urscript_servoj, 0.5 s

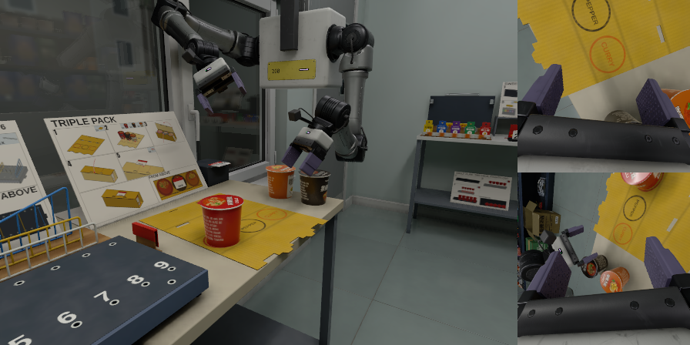R joints 107 17 -125 98 -82 16 55, 558 50 313, 25 65 -72, 45 -73 -51, 94. L joints 5 3 7 116 26 -91 146, 481 232 138, 50 -34 -80, -57 -82 0, 94. Torso joints 485. Base. Camera 1228 600 321, -81 -53 -24, -55 84 0
servoj([1.8705, 0.3051, -2.1747, 1.7058, -1.4332, 0.2743, 0.9568]) # right
rq_move(0) # right
servoj([0.0834, 0.0533, 0.1296, 2.0281, 0.4552, -1.5915, 2.5488]) # left
rq_move(1) # left
set_torso([0.485])
set_base([0.000, 0.000, 0.0000])

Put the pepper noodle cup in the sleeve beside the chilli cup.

servoj([1.8701, 0.3029, -2.1785, 1.7053, -1.4382, 0.2704, 0.9623]) # right
servoj([-0.2078, 0.1201, 0.2450, 2.2828, 0.6681, -1.6423, 2.4151]) # left
rq_move(0) # left
set_torso([0.486])
set_base([0.000, 0.000, 0.0001])
